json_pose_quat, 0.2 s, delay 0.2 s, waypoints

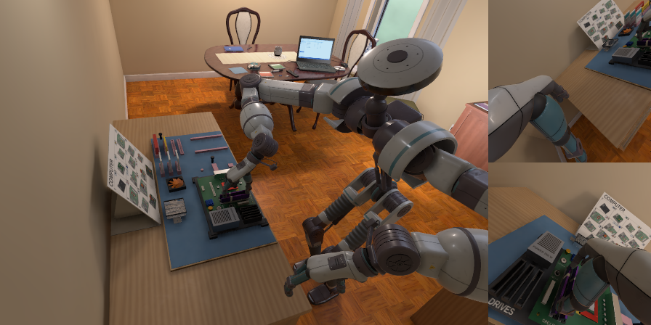R 600 -115 92, 1 0 -100, 100 1 1, 56, tips 22 5 154, 21 110 155, 9 54 93. L 555 416 237, 0 1 -100, -94 34 1, 119, tips 22 14 152, 30 -130 154, 6 -130 154. Base. Camera 918 674 949, -31 -72 -63, -94 33 9
{"right": {"position": [0.600, -0.115, 0.092], "rotation": [0.003, 0.702, 0.712, 0.006], "gripper": 0.056, "thumb": [0.022, 0.005, 0.154], "index": [0.021, 0.110, 0.155], "middle": [0.009, 0.054, 0.093]}, "left": {"position": [0.555, 0.416, 0.237], "rotation": [0.000, -0.574, 0.819, 0.004], "gripper": 0.119, "thumb": [0.022, 0.014, 0.152], "index": [0.030, -0.130, 0.154], "middle": [0.006, -0.130, 0.154]}, "base": [0.000, 0.000, 0.000]}

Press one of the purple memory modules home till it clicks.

{"right": {"position": [0.599, -0.118, 0.073], "rotation": [0.002, 0.703, 0.711, 0.000], "thumb": [0.021, 0.005, 0.154], "middle": [0.009, 0.054, 0.092]}, "left": {"position": [0.558, 0.415, 0.236], "rotation": [0.000, -0.575, 0.818, 0.005]}}
